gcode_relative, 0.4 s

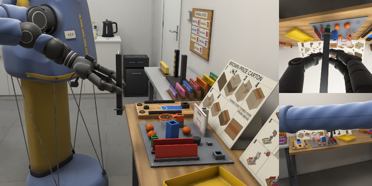R 719 -413 229, 79 35 -50, -40 91 0, 14, tips 0 -18 176, 15 19 177, -15 18 177. Base. Camera 1294 -1224 534, -49 82 -31, 86 52 2

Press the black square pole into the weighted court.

G91 G1 X3.0 Y1.4 Z-7.0 A0.2 B0.0 C-1.6 S0.0
